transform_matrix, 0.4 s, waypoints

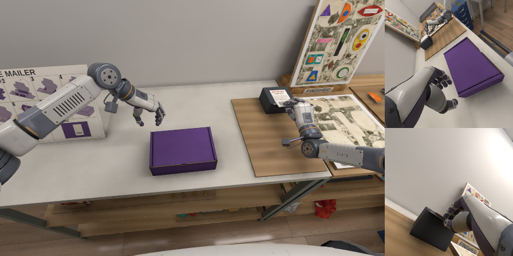R 645 -472 942, 89 -1 -46, 46 -1 89, 0, tips 15 40 125, 21 54 125, 4 54 126, -13 52 122, -27 50 109. L 564 106 991, -1 9 -100, -10 99 9, 40, tips 15 -19 125, 21 -74 125, 4 -74 125, -12 -75 122, -27 -77 109. Base. Head -6 52. Camera 126 -7 1501, 61 -6 -79, -10 -100 0
right matrix: 0.014 0.465 0.885 0.645 1.000 -0.006 -0.013 -0.472 -0.001 0.886 -0.465 0.942; gripper: 0.000; thumb: 0.015 0.040 0.125; index: 0.021 0.054 0.125; middle: 0.004 0.054 0.126; ring: -0.013 0.052 0.122; little: -0.027 0.050 0.109
left matrix: -0.995 -0.100 -0.012 0.564 -0.100 0.991 0.090 0.106 0.003 0.091 -0.996 0.991; gripper: 0.040; thumb: 0.015 -0.019 0.125; index: 0.021 -0.074 0.125; middle: 0.004 -0.074 0.125; ring: -0.012 -0.075 0.122; little: -0.027 -0.077 0.109
base: 0.000 0.000 0.000
head: -0.099 0.906

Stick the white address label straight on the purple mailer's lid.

right matrix: 0.014 0.465 0.885 0.624 1.000 -0.007 -0.013 -0.472 0.000 0.885 -0.465 0.978; thumb: 0.015 0.044 0.123; index: 0.021 0.052 0.124; middle: 0.004 0.052 0.125; ring: -0.013 0.049 0.122
left matrix: -0.995 -0.100 -0.011 0.563 -0.100 0.991 0.091 0.106 0.002 0.091 -0.996 0.992; thumb: 0.016 -0.018 0.124; ring: -0.012 -0.074 0.122
